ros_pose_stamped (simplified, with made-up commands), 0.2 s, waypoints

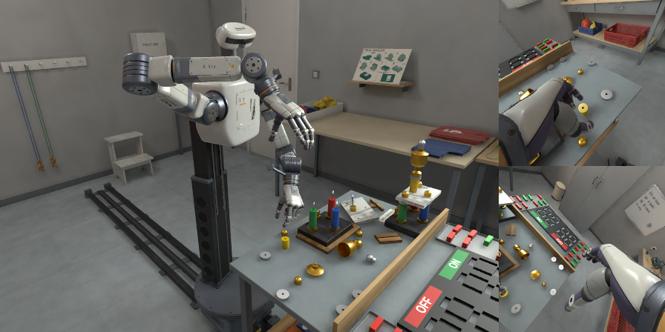R 502 -359 489, 0 0 -100, 100 0 0, 96, tips 15 -12 123, 21 106 124, 4 106 125, -13 107 122, -28 104 102. L 394 -196 106, -26 -31 -91, -79 62 1, 33, tips 15 -14 124, 15 -80 125, 6 -44 74, -10 -41 66, -21 -39 60. Base. Camera 870 -1145 775, -50 78 -38, 85 53 -3
right_pose: {position: {x: 0.5017, y: -0.3589, z: 0.4891}, orientation: {x: 0.707, y: 0.707, z: -0.001, w: 0.000}}
right_gripper: {position: 0.0960}
right_thumb: {thumb_x: 0.0149, thumb_y: -0.0120, thumb_z: 0.1231}
right_index: {index_x: 0.0211, index_y: 0.1056, index_z: 0.1242}
right_middle: {middle_x: 0.0040, middle_y: 0.1063, middle_z: 0.1253}
right_ring: {ring_x: -0.0125, ring_y: 0.1067, ring_z: 0.1216}
right_little: {little_x: -0.0281, little_y: 0.1044, little_z: 0.1022}
left_pose: {position: {x: 0.3941, y: -0.1957, z: 0.1057}, orientation: {x: 0.428, y: -0.880, z: 0.087, w: 0.188}}
left_gripper: {position: 0.0325}
left_thumb: {thumb_x: 0.0151, thumb_y: -0.0142, thumb_z: 0.1241}
left_index: {index_x: 0.0150, index_y: -0.0798, index_z: 0.1251}
left_middle: {middle_x: 0.0064, middle_y: -0.0436, middle_z: 0.0742}
left_ring: {ring_x: -0.0101, ring_y: -0.0405, ring_z: 0.0661}
left_little: {little_x: -0.0213, little_y: -0.0394, little_z: 0.0597}
base: {forward: 0.0000, left: 0.0000, turn_left: 0.000}

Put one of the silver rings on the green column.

right_pose: {position: {x: 0.5018, y: -0.3588, z: 0.4888}, orientation: {x: 0.707, y: 0.707, z: 0.000, w: 0.000}}
left_pose: {position: {x: 0.3896, y: -0.2529, z: 0.0868}, orientation: {x: 0.415, y: -0.885, z: 0.089, w: 0.191}}
left_thumb: {thumb_x: 0.0152, thumb_y: -0.0140, thumb_z: 0.1241}
left_index: {index_x: 0.0150, index_y: -0.0800, index_z: 0.1251}
left_middle: {middle_x: 0.0064, middle_y: -0.0436, middle_z: 0.0743}
left_little: {little_x: -0.0211, little_y: -0.0395, little_z: 0.0597}
base: {forward: 0.0000, left: -0.0001, turn_left: 0.000}
